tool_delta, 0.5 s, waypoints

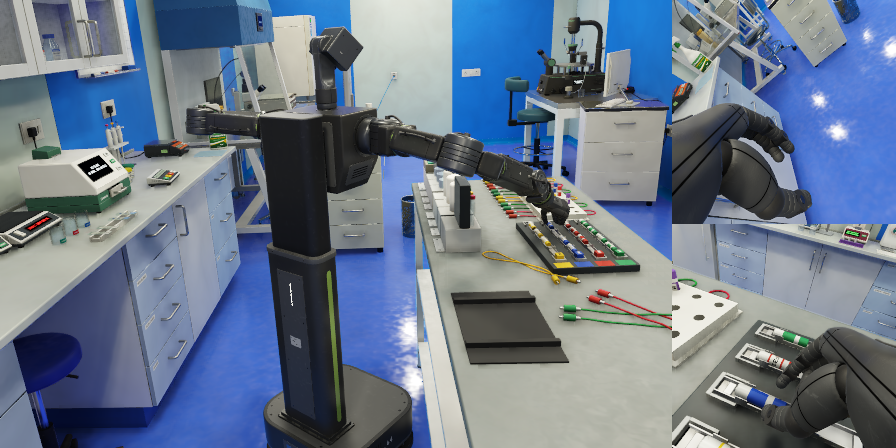R 603 564 1585, 2 87 50, 100 0 -3, 10, tips 13 23 104, 13 56 105, 6 36 61, -9 34 53, -18 34 48. L -285 479 2262, -1 100 0, 10 0 -99, 36, tips 13 -15 105, 20 -64 105, 6 -64 105, -8 -34 55, -18 -33 50. Base. Camera 614, -2 32 95, 100 6 0

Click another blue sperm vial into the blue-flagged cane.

R507500504500494500490t500508500i501491500m500500501r500499503l501499503 L500499500500501500500t500500500m500499500r500500500l500500500 B500500500
